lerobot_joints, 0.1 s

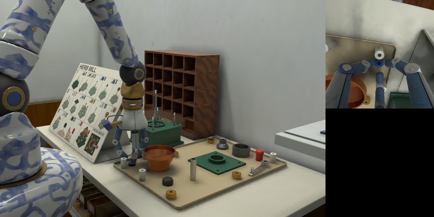R joints -18 25 -9 128 12 28 -71, 411 70 853, 0 3 -100, 34 94 2, 26, tips 0 -21 147, 18 10 147, -18 11 146. Torso joints 526. Base. Camera -52 -717 1219, 57 79 -23, 81 -59 1
{"j1.pos": -18.4, "j2.pos": 25.4, "j3.pos": -9.4, "j4.pos": 127.6, "j5.pos": 12.0, "j6.pos": 27.6, "j7.pos": -70.9, "grip.pos": 18, "thumb_x.pos": 0.0, "thumb_y.pos": -21.1, "thumb_z.pos": 146.7, "index_x.pos": 18.3, "index_y.pos": 10.2, "index_z.pos": 146.6, "middle_x.pos": -18.3, "middle_y.pos": 10.9, "middle_z.pos": 146.4, "t1.pos": 525.9, "forward.pos": 0.0, "left.pos": 0.0, "turn_left.pos": 0.0}

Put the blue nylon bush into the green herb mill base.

{"j1.pos": -20.0, "j2.pos": 26.7, "j3.pos": -10.4, "j4.pos": 127.6, "j5.pos": 11.4, "j6.pos": 26.5, "j7.pos": -68.6, "grip.pos": 21, "thumb_x.pos": 0.0, "thumb_y.pos": -23.1, "thumb_z.pos": 146.7, "index_x.pos": 20.3, "index_y.pos": 11.2, "index_z.pos": 146.6, "middle_x.pos": -20.3, "middle_y.pos": 11.9, "middle_z.pos": 146.4, "t1.pos": 525.9, "forward.pos": 0.0, "left.pos": 0.2, "turn_left.pos": 0.0}
